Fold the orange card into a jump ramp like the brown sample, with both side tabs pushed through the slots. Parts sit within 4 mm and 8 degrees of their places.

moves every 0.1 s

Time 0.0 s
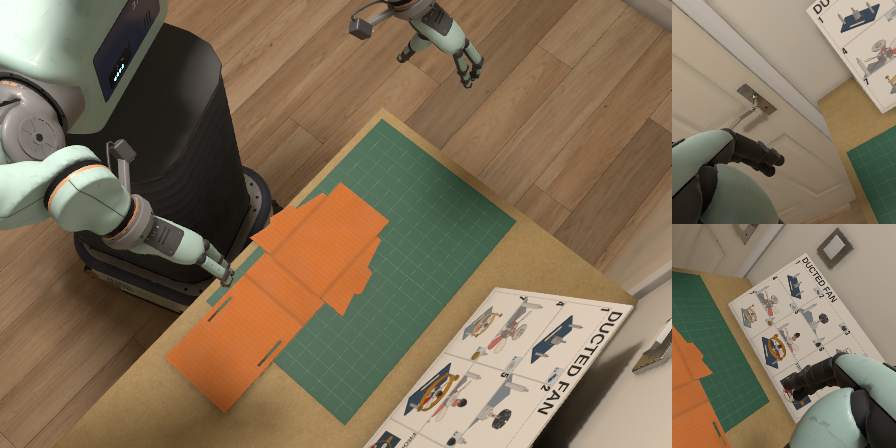C569 R455728326500600500593500463081t513490603i518589604m503590605e360676322 L536726397500600500407500537081t513510603i518411604m503410605e513723468

R499498501 L499498501
Lt506497501i500497499m500499500
Lt531478501i501492497m500492499
L499499502t548452489i503479488m500478494
Lt542431472i504474481m500472489
Lt510425460i504477481m500475486
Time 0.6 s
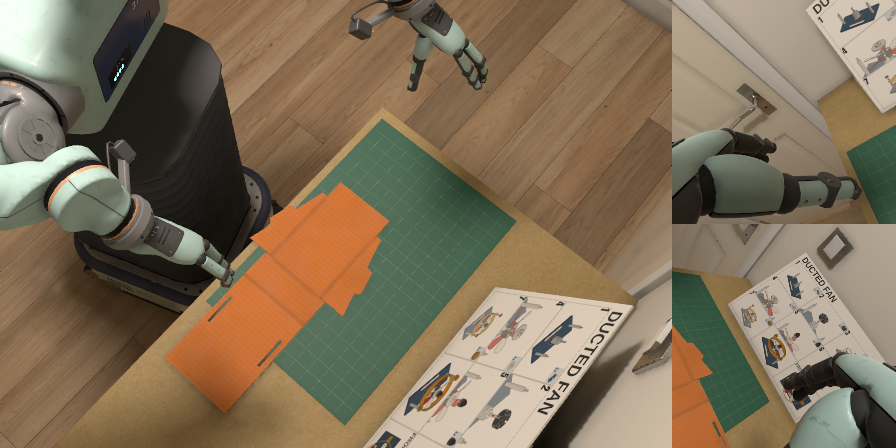C569 R455728326500600500593500463081t513490603i518589604m503590605e360676322 L536726397500600500407500537065t561468595i520392594m503390600e513723468

Lt489446468i502488488m500482486
Li501496496m500492493
Lt489492497i499501501m500499499
Lt494504505i494520515m500523514
Lt493517510i492549523m500562514
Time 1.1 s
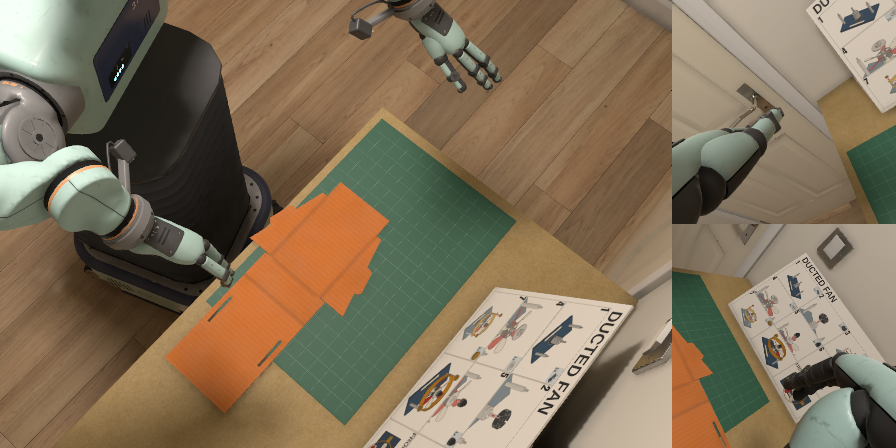C569 R455728326500600500593500463081t513490603i518589604m503590605e360676322 L536726397500600500407500537020t550416565i520387590m503380593e513723468

Lt485529509i494567517m501582483
Lt475537501i498553506m502563461
Lt476530496i500529498m501528462
Lt484520495
Lt491511498i500504499m500501494
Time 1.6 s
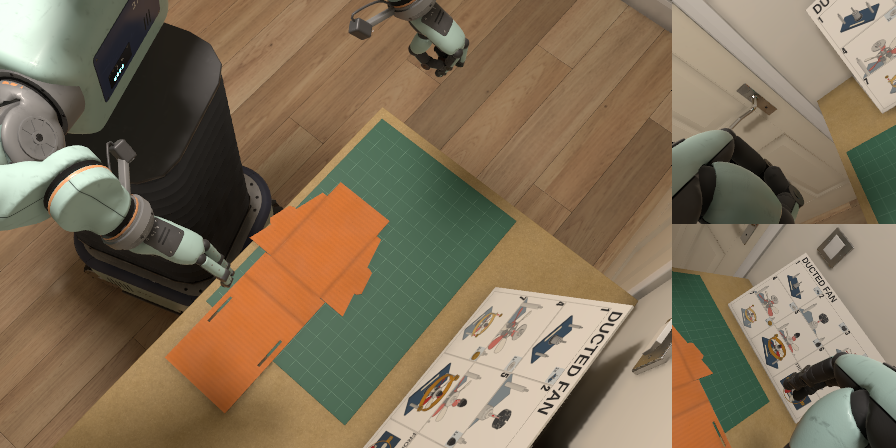C569 R455728326500600500593500463081t513490603i518589604m503590605e360676322 L536726397500600500407500537000t522458571i514455606m505463564e513723468

Lt496504498i500503499
Rt506503501i500503499m500501500 Lt498502498i500504499
Rt531522501i501508497m500508499 Lt499501498i500503499
Rt548548489i503521488m500521494
Rt542569472i504526481m500528489
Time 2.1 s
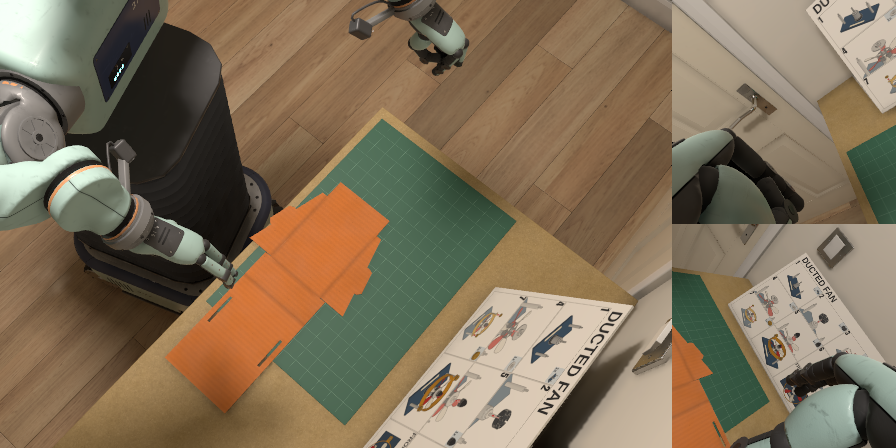C569 R455728326500600500593500463077t543509604i519598600m503599604e360676322 L536726397500600500407500537000t518463568i514459605m505464563e513723468

Rt510575460i504523481m500525486
Rt487555467i502512488m500518487
Rt484527484i501504496m500508493
Rt490508497i499499501m500501499
Rt496494506i494480515m500478513
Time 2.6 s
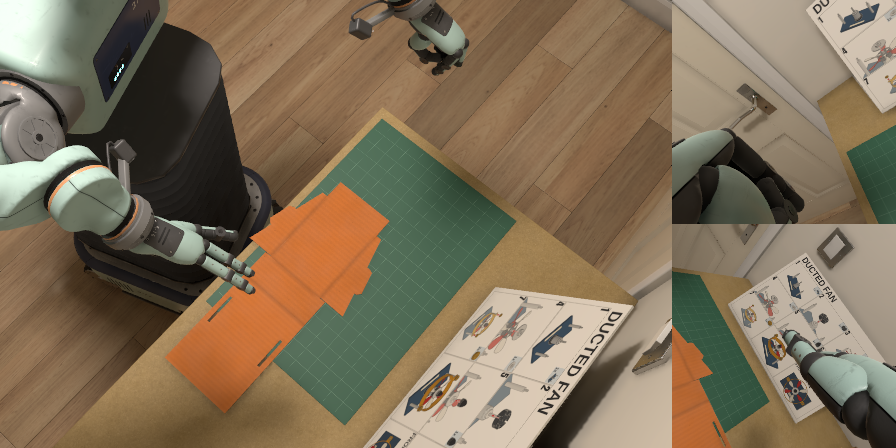C569 R455728326500600500593500463025t552584564i522617586m503626589e360676322 L536726397500600500407500537000t518463568i514459605m505464563e513723468

Rt492482511i492451523m500439513
Rt483470509i494434516m501418483
Rt474463499i498447505m502437461
Rt478470494i500471498m501472462
Rt484481494i500489498
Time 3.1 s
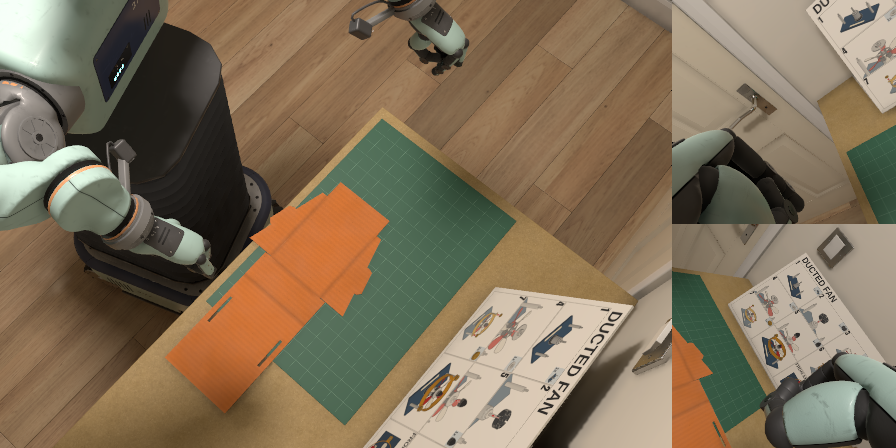C569 R455728326500600500593500463000t527547571i514547606m505538568e360676322 L536726397500600500407500537000t518463568i514459605m505464563e513723468

Rt492493496
Rt496496499i500496499
Rt498497499i501496499m501500499 B499501496
B498504485
B497509471
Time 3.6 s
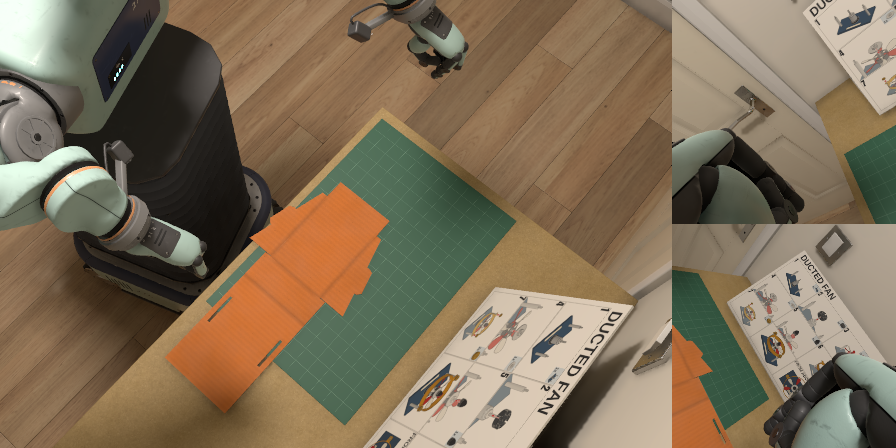C569 R453728325500600500592500461000t518537568i515541605m505537562e358676323 L536726395500600500408500539000t518463568i514459605m505464563e513723467

Ri500499500 B495513458
R499498504 B494517447
B493519438
B493521432
B493522430
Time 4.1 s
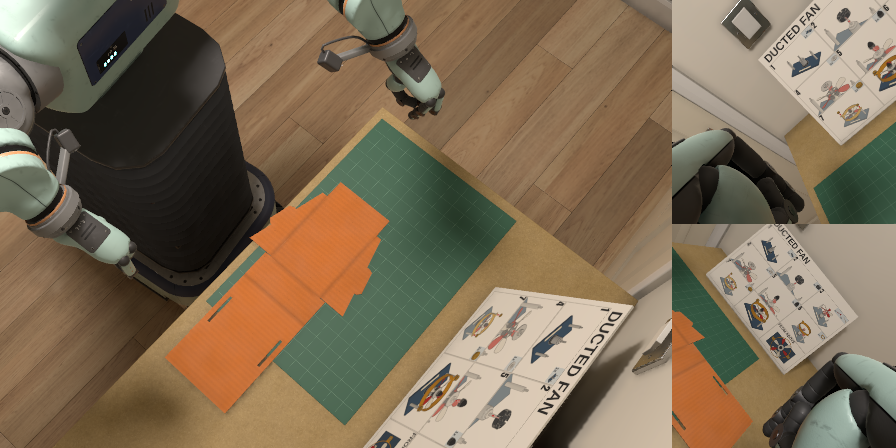C569 R431728327500600500582500443000t518537567i515539604m506537562e337676344 L526726377500600500418500558000t518463568i514459605m505464563e520723451

B492522429
B492521433
B493519439
B495516447
B496512458
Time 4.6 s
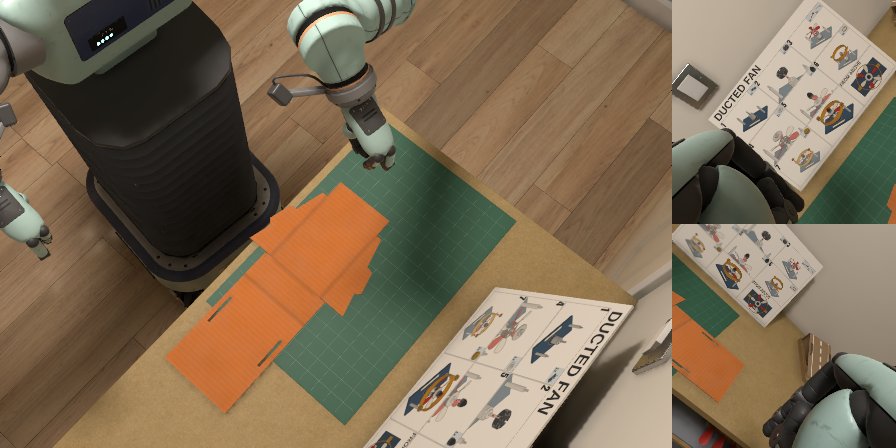C569 R406728334500600500565500424000t518537567i515539604m506537562e320676373 L510726359500600500435500576000t518463568i514459605m505464563e522723432

B497509471
B498505486
hold
hold
hold
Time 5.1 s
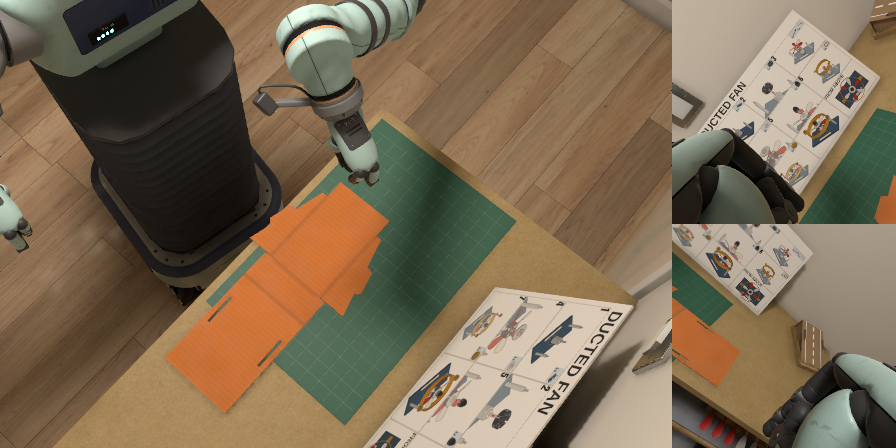C569 R401728336500600500561500421000t518537567i515539604m506537562e317676381 L507726355500600500439500579000t518463568i514459605m505464563e523723428

hold
hold
hold
Re497507491
Re493518480
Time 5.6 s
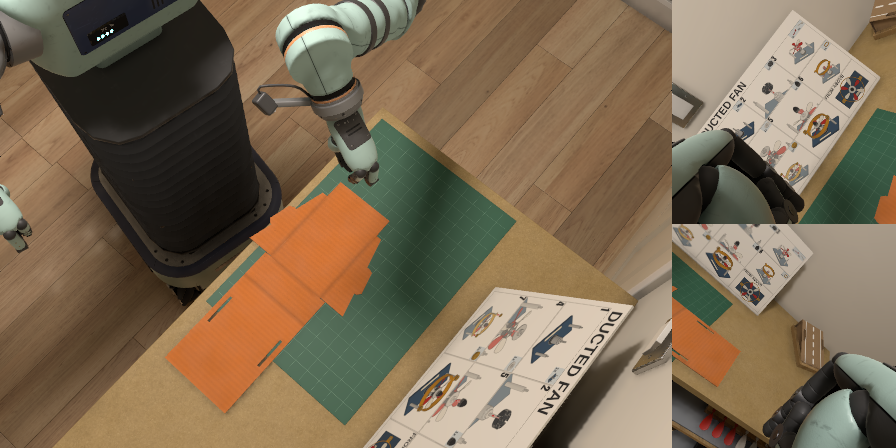C569 R401728336500600500561500421000t518537567i515539604m506537562e316678379 L507726356500600500439500579000t518463568i514459605m505464563e523723428

Re491525474
Re493526473
Re496524476
Re498521479
R504500503500500499500e501518480 L501501501500502500500
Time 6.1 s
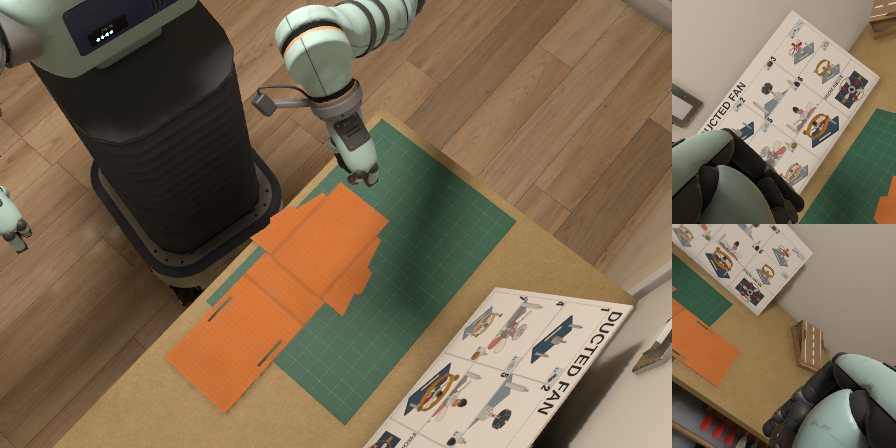C569 R401728336500600500561500421000t518537567i515539604m506537562e313690367 L507726355500600500439500579000t518463568i514459605m505464563e523723428

R513503503499498497500e506516476 L503508496499506499500
R524508503499496495500 L505516492498510499500
R534512504499495492500 L505521490497512499500
R540515505498494491500 L506524489497513499500
R541516505498493490500 L506524490497514498500
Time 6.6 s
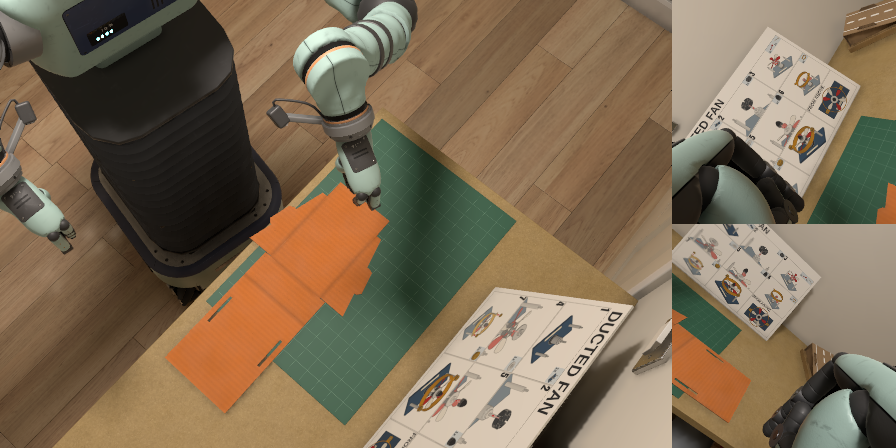C569 R416734337511599499567492426000t518537567i515539604m506537562e321703349 L509736350501600497455503589000t518463568i514459605m505464563e520737427

R542517505499493489500 L505523492496514498500
R542518506499493489500 L504523493496514499500e494528504
R541520506499493489500 L505524493497514499500
R540521505499493490500 L505524493497514499500
R540522504499492490500 L504524493497514500500
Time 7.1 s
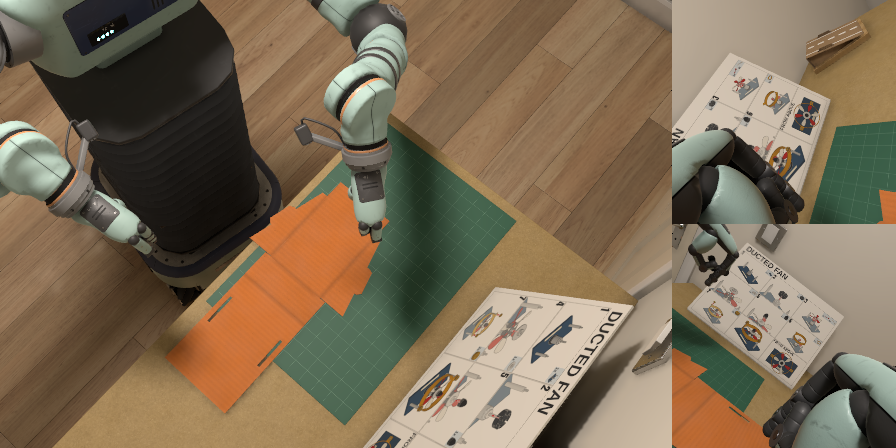C569 R440745339531595501573477436000t518537567i515539604m506537562e339724333 L512750345502599490481510598000t518463568i514459605m505464563e518751430

R540524504500492489500 L504525494497514500500
R539525504500492489500 L503525495496514500500
R537526503500492489500 L503525495496513500500
R536528503500491489500 L503525495497514500500
R535530503500491490500 L503525496497514500500
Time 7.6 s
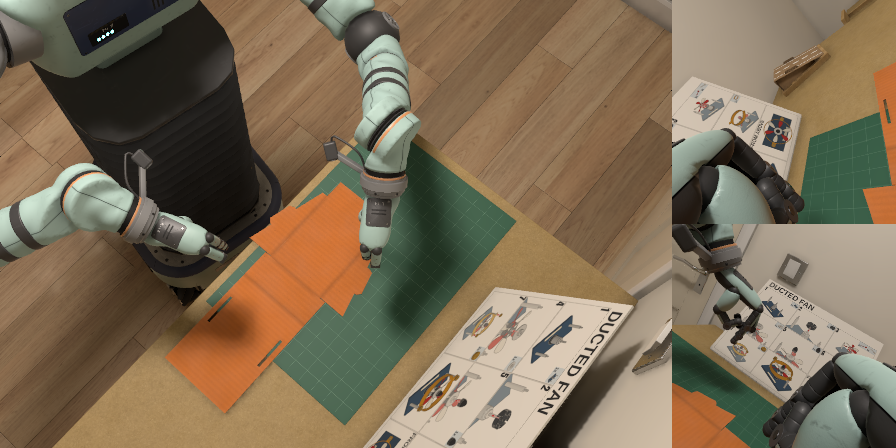C569 R462759342548587509577463447000t518537567i515539604m506537562e353749332 L514764340498599484508516598000t518463568i514459605m505464563e516760434

R533532502500491490500 L503526496496514500500
R532535502501491490500 L502526497496514501500
R530536501501491490500 L502525497497514501500
R527537501501491490500 L502525497497514500500
R522535500501492491500 L501525498497513501500
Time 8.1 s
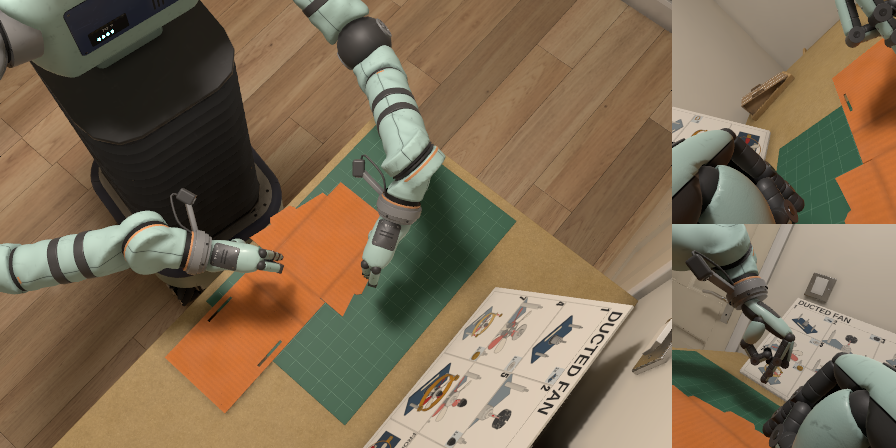C569 R481779343561577521577450460000t518537567i515539604m506537562e363766339 L515780337492598479534522592000t518463568i514459605m505464563e513765434

R516529500500495494500 L501522499498509501500
R510521500500498497500 L501517499499506500500
R503509500 L500507500
hold
R499499501 L499498502
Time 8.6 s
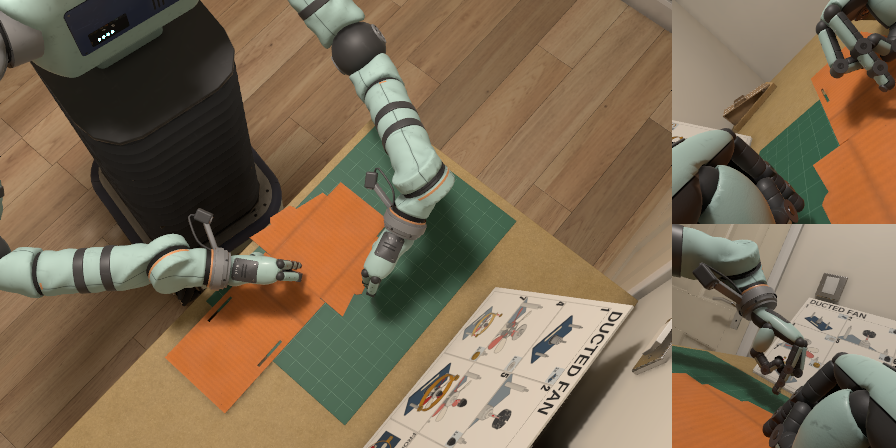C569 R486788343564573524576446463000t518537567i515539604m506537562e367769341 L516788336489597478542524587000t518463568i514459605m505464563e511766433

hold
R499501500 L500500501
R499507499 L500505500
R499512499 L499508500
R499512500 L499508500
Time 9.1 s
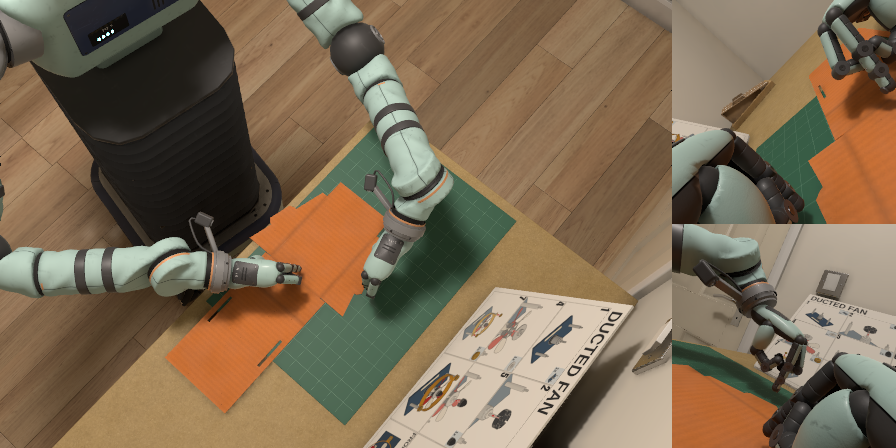C569 R486792343564573524576446463000t518537567i515539604m506537562e367770341 L516790336489597478542524587000t518463568i514459605m505464563e510767433

R500510501 L499506501
R500509501
R499507501
R500507501500500500500
Ri499500500
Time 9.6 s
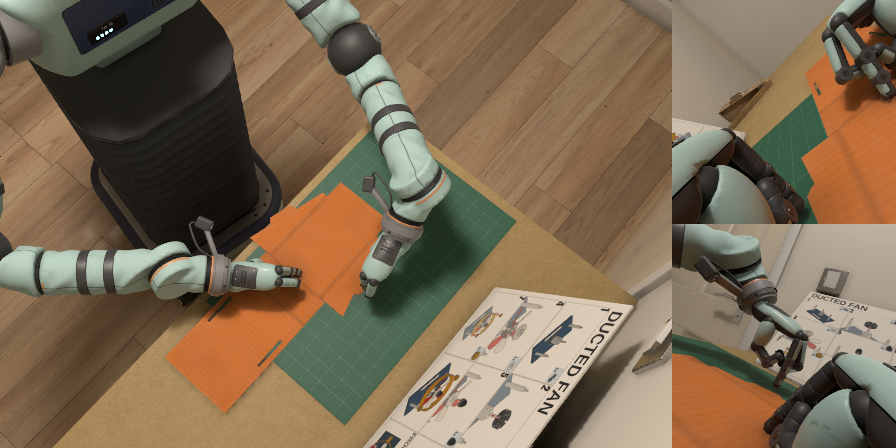C569 R485795343565572524575445463000t518537567i515541605m506537562e367771342 L516792337490597478542524587000t518463568i514459605m505464563e509767433

hold
hold
Ri500498499
hold
L501498500
Ri501495498
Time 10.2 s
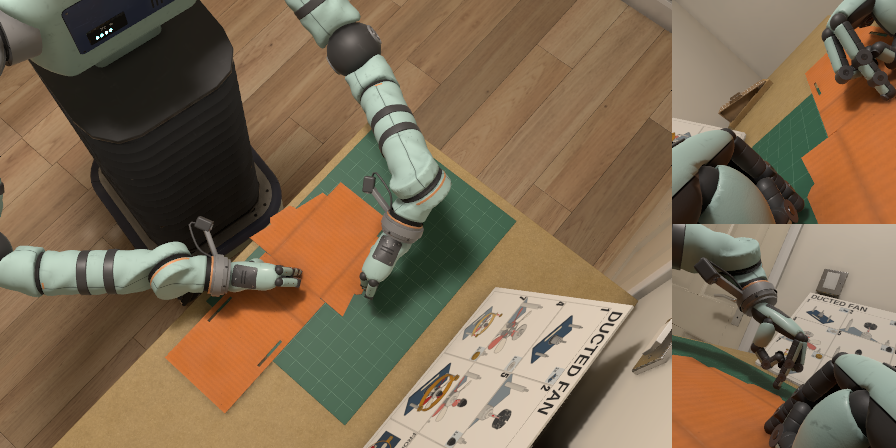C569 R485795343565572524575444463000t518537567i514542605m506537562e367771342 L516792336489597478542524587000t518463568i514459605m505464563e509767433

R501507500i500496499
L501499500
Ri501495498
Ri500496499
L501503499
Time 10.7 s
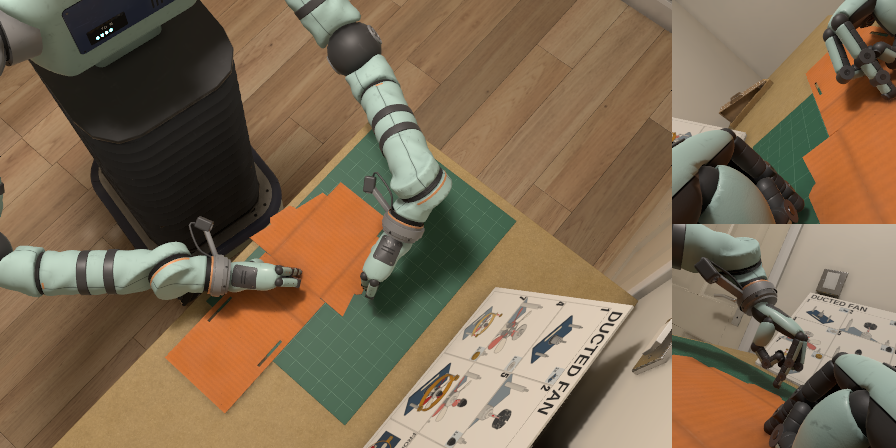C569 R485795343565572524575444463000t518537567i514542605m506537562e367771342 L516792336489597478542524587000t518463568i514459605m505464563e509767433

L501508499
L499508500
Ri501495498 L497504502
L495503503i500501500
L495503503
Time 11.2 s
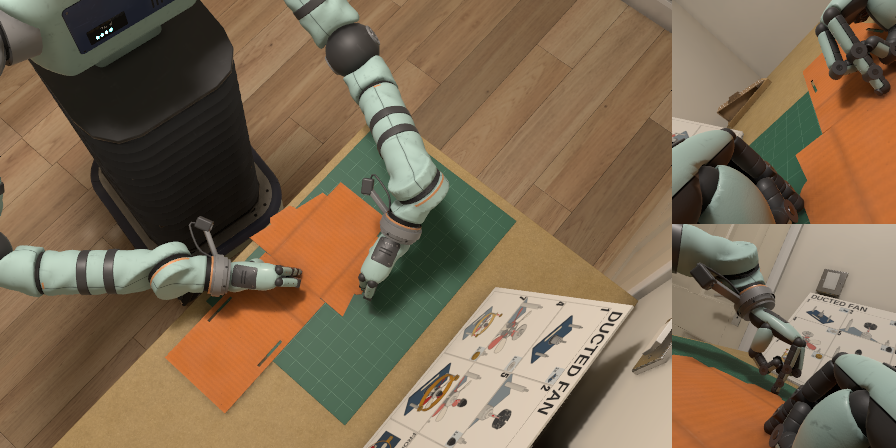C569 R485795343565572524575444463000t518537567i514542605m506537562e367771342 L515794337490597478542525587000t518463568i514459605m505464563e509768433

L497501502503501504500
Ri500495498 L498498501505501510500
Ri500495498 L498495500506500512500
R500508501 L498493500506500512500
Ri501495498 L497492501506501511500
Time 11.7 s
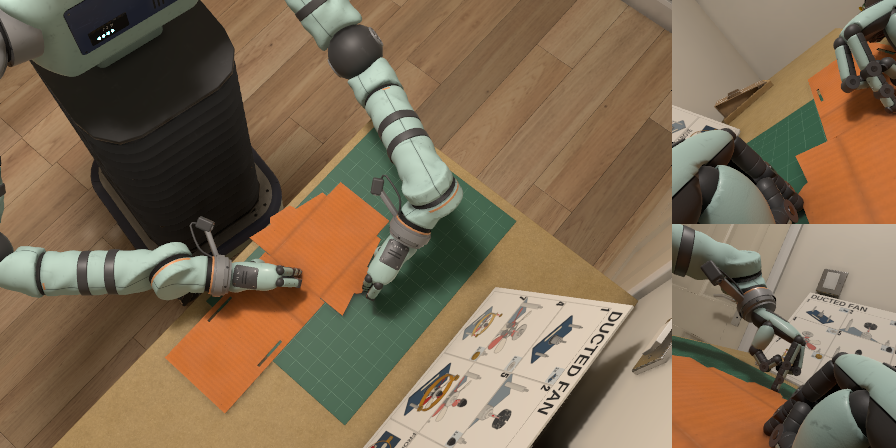C569 R486794343565572524575444463000t518537567i514540604m506537562e367771342 L515793337474595485538524589000t518463568i514458605m505464563e509764429

L496491502505501509500i501503499
L494490503503500506500
L491489505i501504499
Ri500495498 L490490507
L489491508i501504499
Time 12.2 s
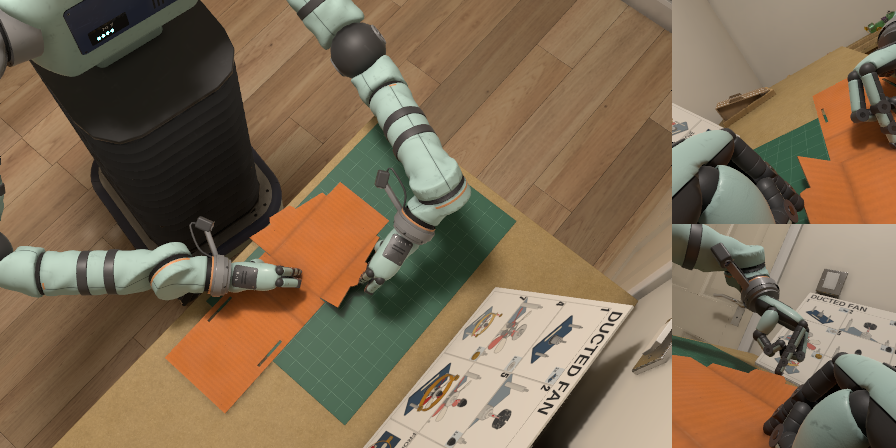C569 R486795343565572524575444463000t518537567i515541605m506537562e366771342 L513787339465593489536524590000t518463568i514459605m505464563e511762429

L487493509
R501508500 L487496510
L487500512
L486505512
L486510512500501498500e494518512
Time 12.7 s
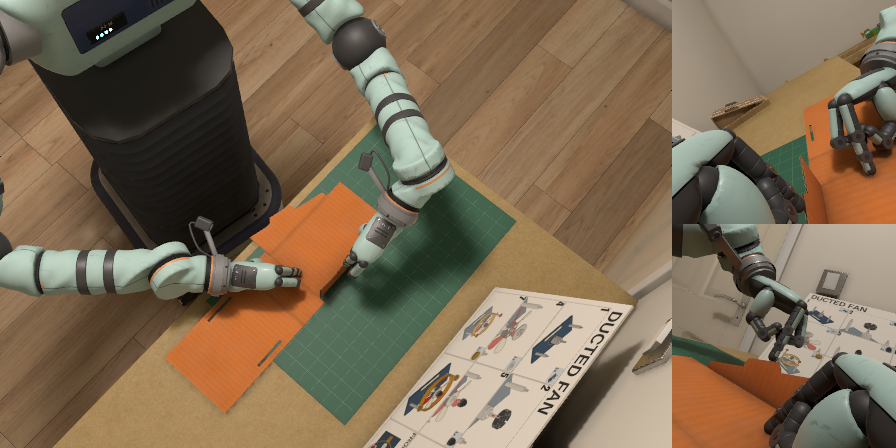C569 R485795343565572524575444464000t518537567i514542605m506537562e367771342 L506783344465593489536524590000t518463567i515461604m505464563e511767435

L486515512499501495500
L489520510498500494500
L491516508497500495500i499500500
Ri501494497 L494515506498500495500
L496514504498500496500i499499500
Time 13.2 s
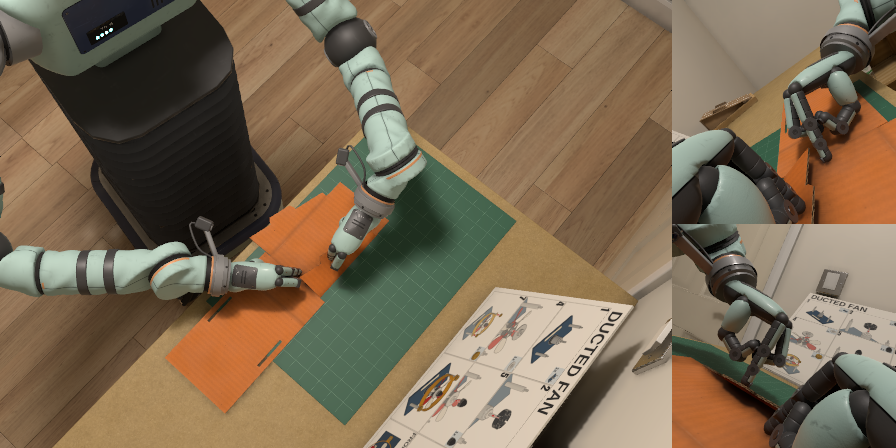C569 R485795343565572524575444464000t518537567i514541605m506537562e367771342 L501791349475596485539524589000t518463567i515462604m505464563e508777442

L498510502
Ri501492497 L499507500500500499500
Li500501500
Ri502490496 Li499498501
hold
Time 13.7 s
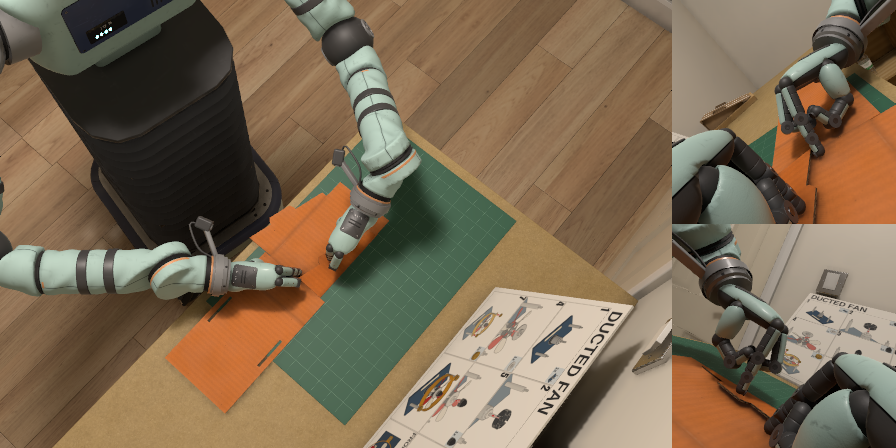C569 R485795343565572524575444463000t518537567i514541605m506537562e367771342 L500793349477596483539525589000t517463567i515462604m505464563e507778443

Ri502489495
Ri502487494
Li499497501
Ri503486494
Ri503486493 Li499496501
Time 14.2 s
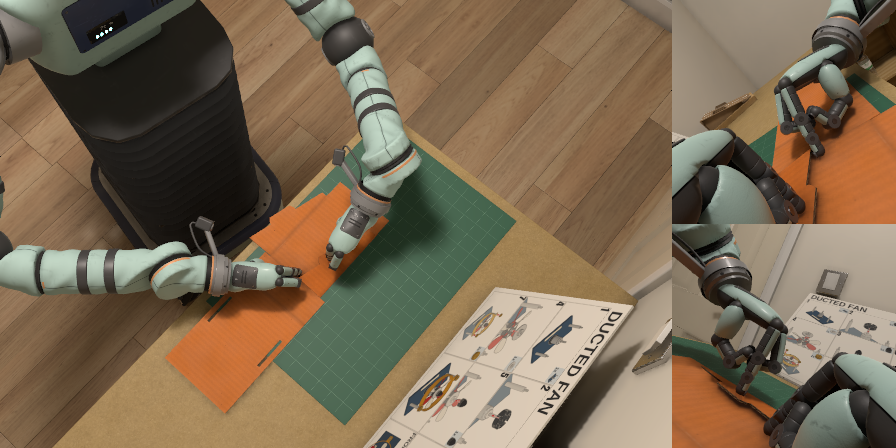C569 R486795343565572524575444463000t518537567i514540605m506537562e367771342 L500793349477596483539525589000t517463567i515461604m505464563e507778443

L499503500
L499497501
Ri503488494 L501490499i499496501
L503482496i499496501
L506480494
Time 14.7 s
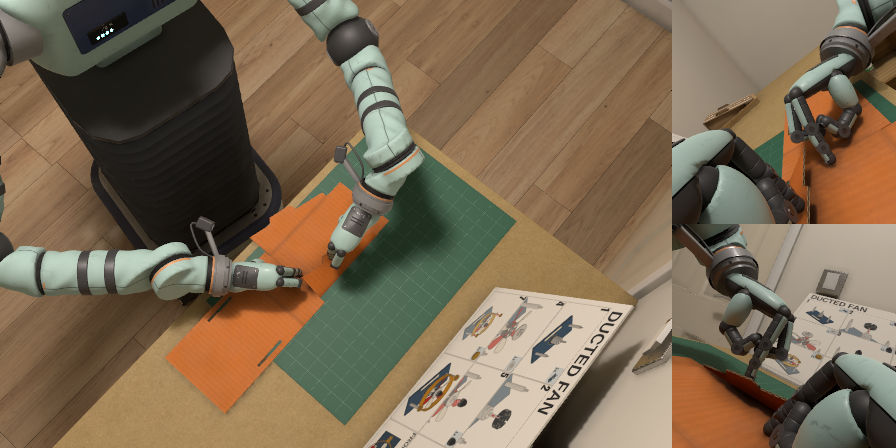C569 R486794343565572524575444463000t518537567i514540604m506537562e367771342 L501788348477596484539524589000t517463567i515460604m505464563e509776442

L508482493i499495501
L507483493
L505484496500501500500i500498501
R500508500501500505500 L495488505500505500500
R500508500503500509500 L484492515500509500500i500501500
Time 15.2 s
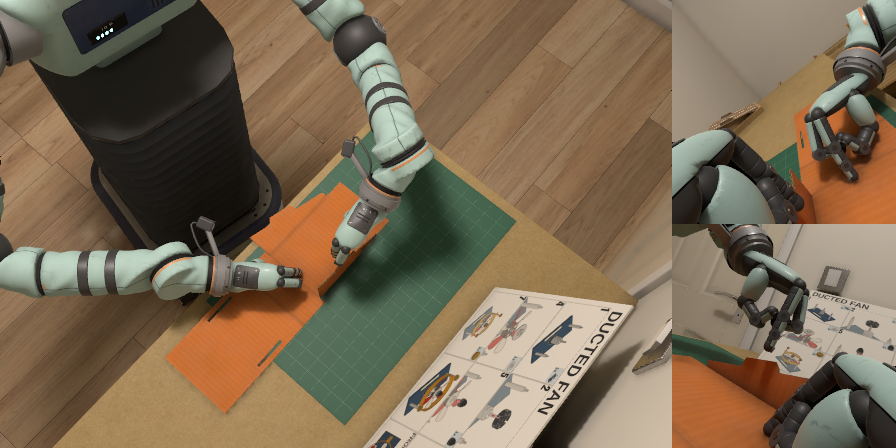C569 R486794343563574525577447463000t518537567i515539604m506537562e367770341 L502780348476596485544524586000t518463567i514458605m505464563e512770439

R500508500504500510500 L475497522500513500500
R500508500505500510500i502489495 L470502527500516500500e498510510
R500508500505500511500 L468506528500518500500e496512510
R500508501504500511500 L468509528501518501500i500499500e496511510
R500508501504501510500i502488494 L470513527501517501500
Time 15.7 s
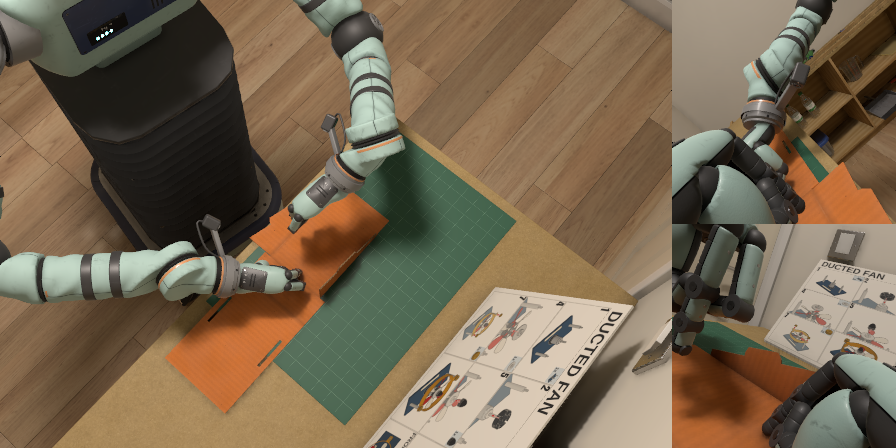C569 R486794342550581532584464459000t518537567i516539604m506537562e371761336 L485783363473596493568524569000t517463567i515461604m505464563e511776445

R500508502504500510500 L471517526500517501500
R499508502503500508500i502488494 L478520520500513501500
R498509501i503488494 L486521512501507500500i500499500
L492514506501503500500
Li500499500
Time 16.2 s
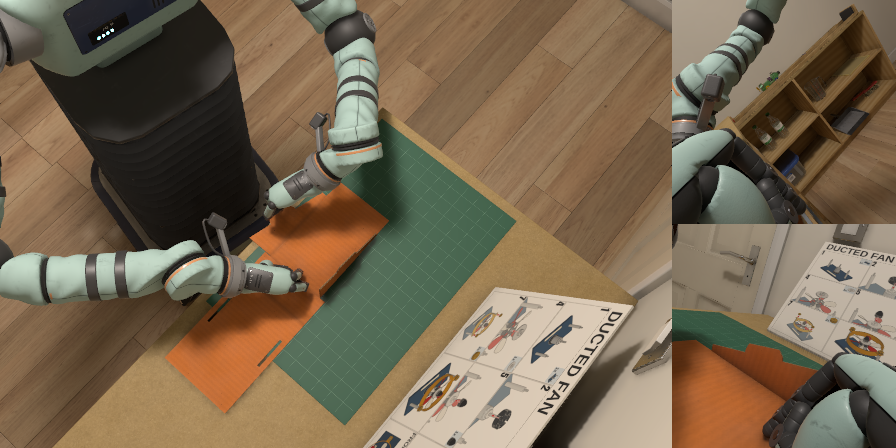C569 R487794342544583534586471458000t518537567i515538604m506537562e374757334 L476792370472596497578524558000t517463567i515462604m505464563e508781450

Li500499500
hold
Li500499500
hold
L499499500i500499500
L498500500
hold
Li499500500
hold
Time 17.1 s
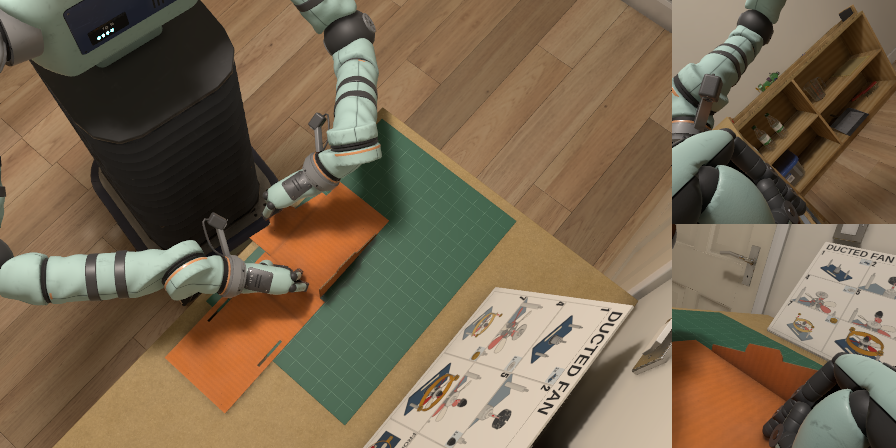C569 R487794342544583534586471458000t518537567i515538604m506537562e374757334 L476792370472596498578524558000t517463567i515463604m505464563e508782450

Li500499501
L499500500i500498501
L499504500i500497501
L499507500
L500505498
L502502497
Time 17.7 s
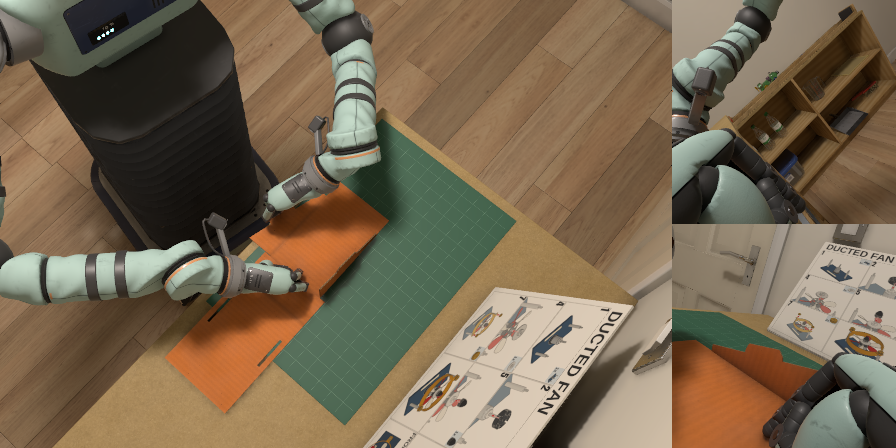C569 R487794342544583534586471458000t518537567i515538604m506537562e374757334 L476795370472596498578524558000t517463567i515461604m505464563e507783450

L503500496
L502498496498500499500
L501495498494500496500
L501493499490500493500e494507505
L501493499488500492500i499498501
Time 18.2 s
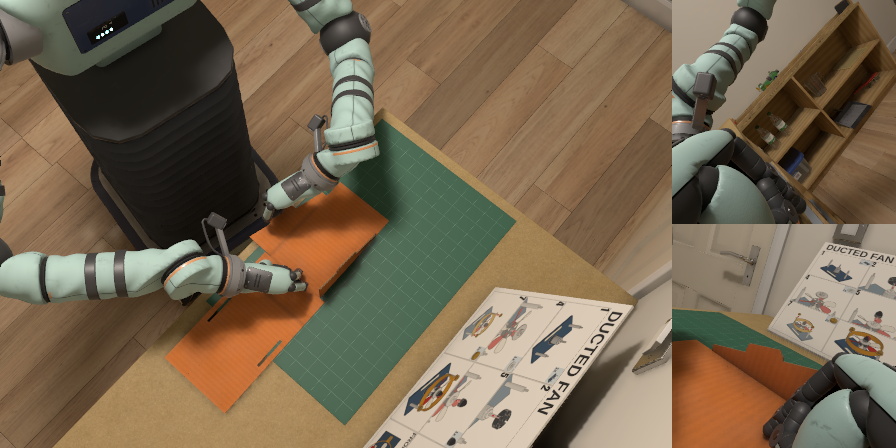C569 R486794342544583534586471458000t518537567i515539604m506537562e374757334 L476794369478597490580524555000t517463567i515462604m505464563e505784451

L501492499489499493500
L502491498491499494500i499497501
L503490497493500495500i498496501
L505489495
L506489493
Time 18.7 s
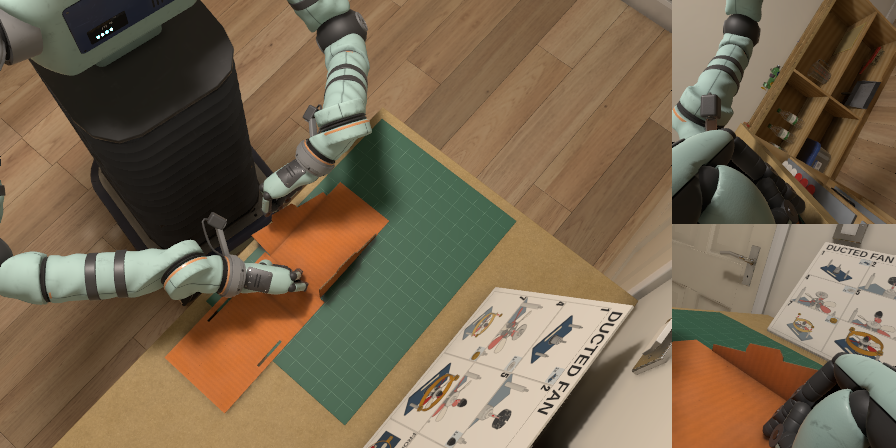C569 R486794342544583534586471458000t518537567i515539604m506537562e374757334 L478789369487596475582524552000t517463567i515461604m505464563e505785453

L507490492
L509490492i498496501
L510490491
L511493490i498495501
L512498488
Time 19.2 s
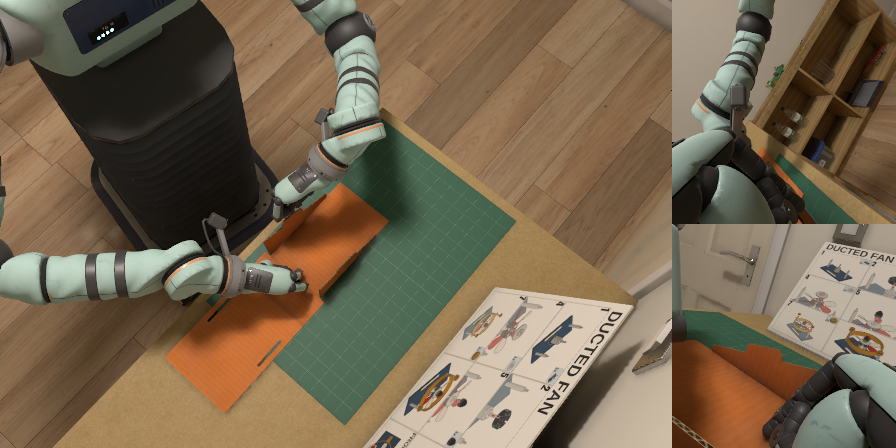C569 R487794342544583534586471458000t518537567i515538604m506537562e374757334 L483784364487596476582524552000t517463567i514460604m505464563e508780449

L513502488501500500500i498495501
L513507488503500502500i498495501e497496489
L512511488504500503500i498495501
L509513490505500503500
L507514493506499503500
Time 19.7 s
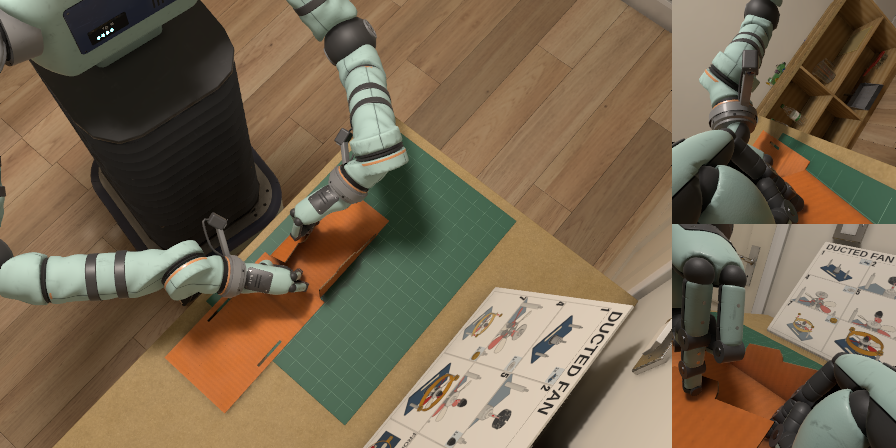C569 R487794342544583534586471458000t518537567i515538604m506537562e374757334 L490789358483597481581525553000t517463567i514459605m505464563e508777443

L504514496505499503500
L502512498503500502500
L500508499
L500506499
hold
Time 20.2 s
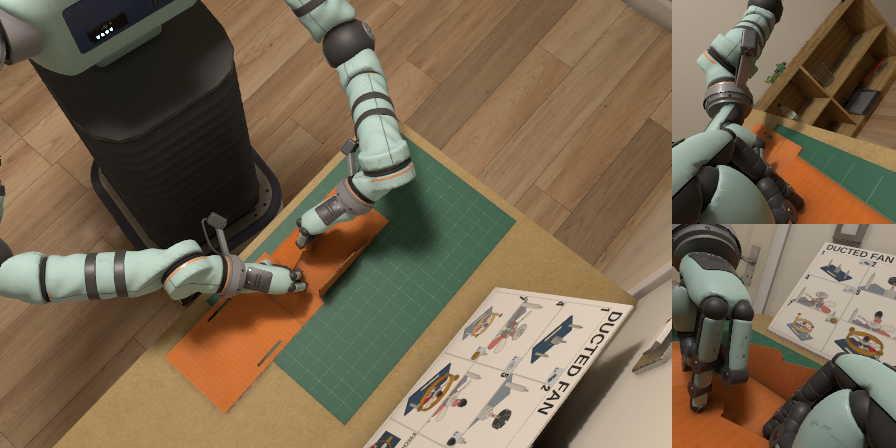C569 R486794342544583534586471458000t518537567i515539604m506537562e374757334 L491793357479597486580525554000t517463567i514459605m505464563e507777441

hold
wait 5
L500504499
L500499499
L500493500
L497485502i499497500
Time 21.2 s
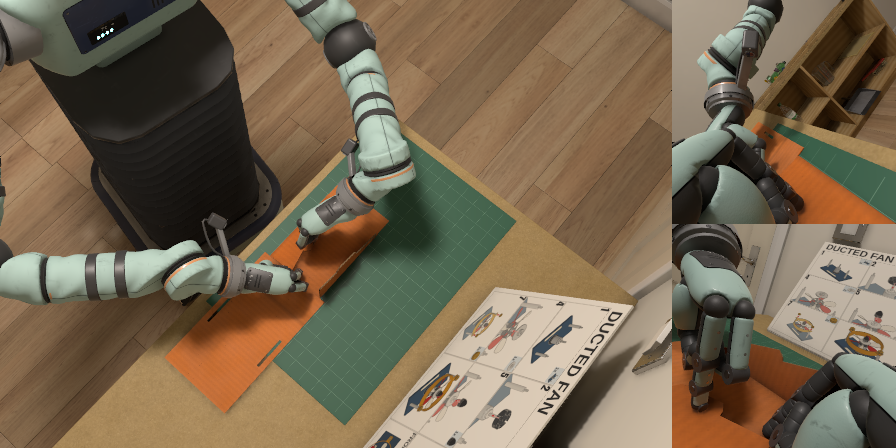C569 R487794342544583534586471458000t518537567i515538603m506537562e374757334 L491792357480597486580525555000t517463567i514458605m505464563e508776441

L494481505
L491481507i499497500
L491482507
L493483505
L499486502500498500500i500499500
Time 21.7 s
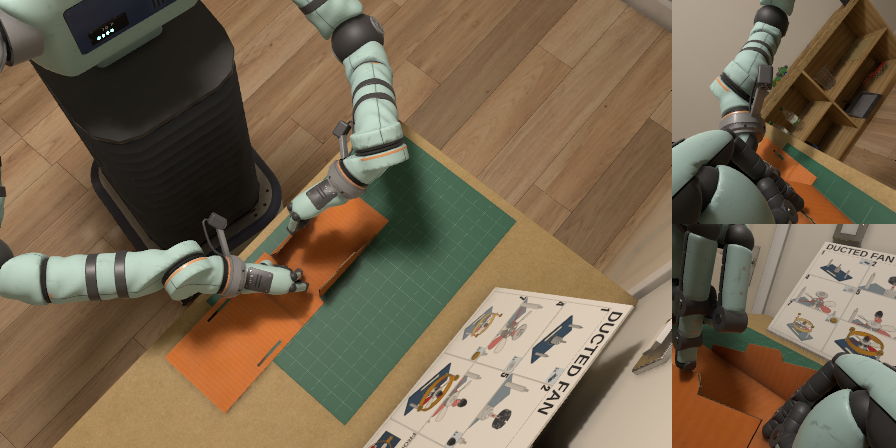C569 R487794342544583534586471458000t518537567i515537603m506537562e374757334 L487782360480597486580524555000t518463567i514459605m505464563e511774443

L509491498500494500500i500501500
L513495497500492500500
L508498498
L502499499
hold
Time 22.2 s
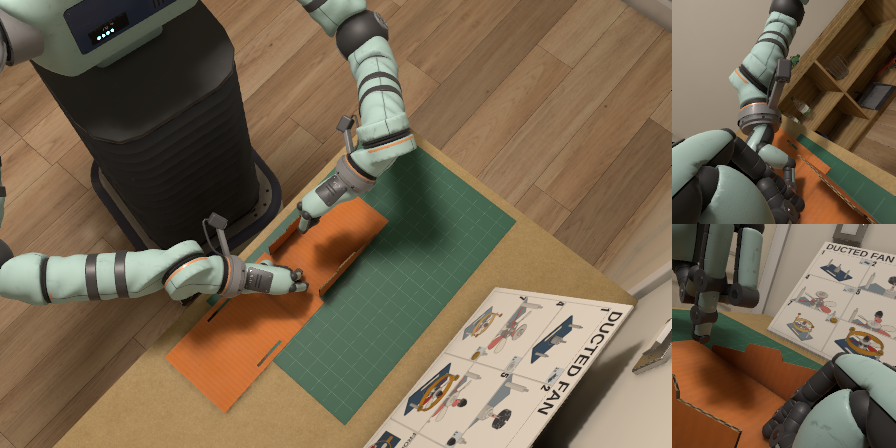C569 R487794342544583534586471458000t518537567i515537603m506537562e374757334 L492780359481597484575524561000t518463567i514460605m505464563e513773443

hold
R493502498498502503500 L508501503498496503500e497507505
R487494492495504504500 L518504506496492505500e496513514
R480487482492507505500i502493496 L522506510495490506500e497515520
R473482474490509507500i499504503 L523508515494489506500e495517524
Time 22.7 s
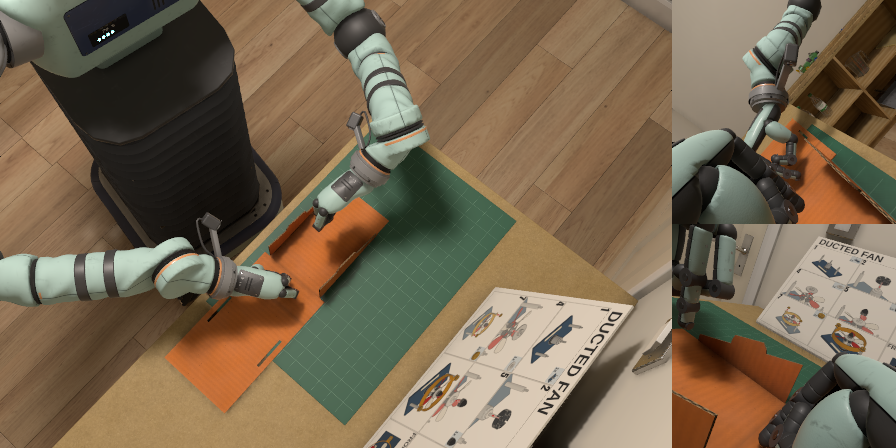C569 R482792337542587525585473454000t518537568i517528599m506537562e369756333 L498782361477595477567532567000t518463567i514460605m505464563e512778449

R469485470488509508500i498508505 L521510518493489506500
R468488468488510508500 L520512517493489505500
R467492466489510509500i499503501 L519516516493489505500
R467495465489510509500i499504502 L516519515493490505500
R468497465489510509500 L511518510496493503500
